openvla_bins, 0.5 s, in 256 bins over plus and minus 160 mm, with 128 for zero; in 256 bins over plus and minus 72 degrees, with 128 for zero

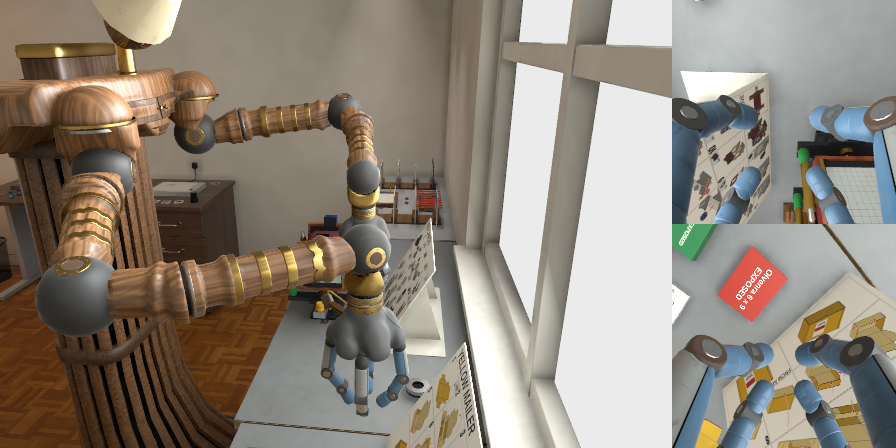R 52 306 899, 2 94 34, 99 3 -15, 36, tips 0 -28 179, 28 0 179, 0 28 179, -28 0 179. L 75 132 1335, 4 86 50, -79 34 -52, 74, tips 0 46 179, 47 0 179, 0 -47 178, -46 0 179. Base. Camera 835, -2 -94 -34

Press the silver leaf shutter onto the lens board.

128 128 128 128 128 128 47 128 128 128 128 128 128 128 128 128 128 128 128 178 195 84 121 128 130 96 128 128 128 128 128 128 128 128 128 128 128 128 128 128 128
